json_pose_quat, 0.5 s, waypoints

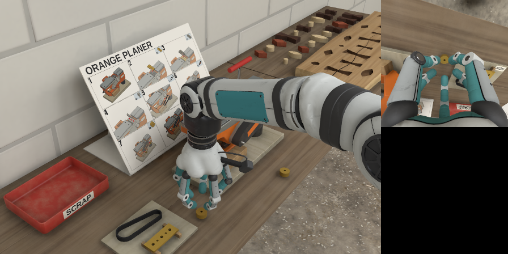R 660 -171 62, 0 0 -100, 65 76 0, 38, tips 0 -27 146, 26 -9 146, 16 21 146, -16 22 147, -26 -8 147. Base. Camera 238 385 698, 53 -65 -54, -78 -63 0
{"arm": {"position": [0.660, -0.171, 0.062], "rotation": [0.001, 0.347, 0.938, 0.000], "gripper": 0.038, "thumb": [0.000, -0.027, 0.146], "index": [0.026, -0.009, 0.146], "middle": [0.016, 0.021, 0.146], "ring": [-0.016, 0.022, 0.147], "little": [-0.026, -0.008, 0.147]}, "base": [0.000, 0.000, 0.000]}

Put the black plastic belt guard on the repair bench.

{"arm": {"position": [0.658, -0.178, 0.109], "rotation": [0.018, 0.322, 0.946, -0.023], "gripper": 0.061, "thumb": [0.000, -0.039, 0.146], "index": [0.037, -0.012, 0.146], "middle": [0.023, 0.032, 0.146], "ring": [-0.023, 0.032, 0.147], "little": [-0.037, -0.012, 0.147]}}
